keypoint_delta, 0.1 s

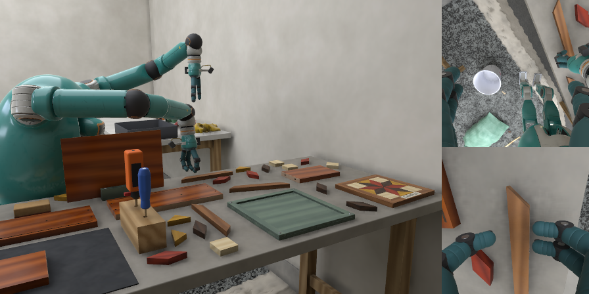R -119 394 1378, 9 98 -16, -46 19 87, 40, tips 0 -31 133, 12 26 130, -12 26 130. L -114 117 1592, 0 100 -1, -3 -1 -100, 126, tips 0 75 145, 12 -74 147, -12 -74 147. Base. Camera 432, 0 21 98, 100 1 0

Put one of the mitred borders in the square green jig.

R500500500503500497499502505t500500496i500501500m500501500 L500500500 B500500500
